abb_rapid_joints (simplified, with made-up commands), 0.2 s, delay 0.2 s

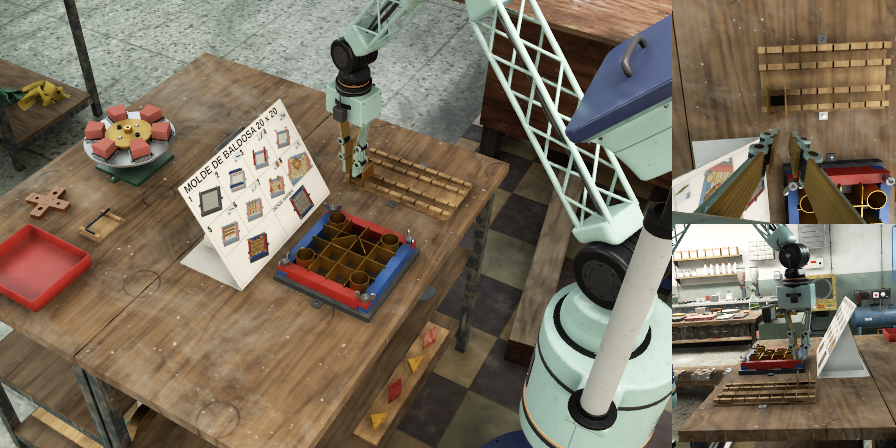R joints 18 41 102 1 38 82, 770 -230 112, -1 2 -100, -98 18 1, 20. Torso joints 166. Base. Camera -54 1171 1403, 39 -62 -68, -85 -53 0
MoveAbsJ [17.6,40.8,101.8,1.2,38.4,81.6], v10, fine, tool0;
g_MoveTo 20.0;
Set_torso [165.6];
Set_base [0.0,0.0,0.0];

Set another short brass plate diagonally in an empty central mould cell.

MoveAbsJ [20.9,43.9,95.2,-0.4,40.9,69.4], v150, fine, tool0;
Set_base [0.0,-0.1,0.0];
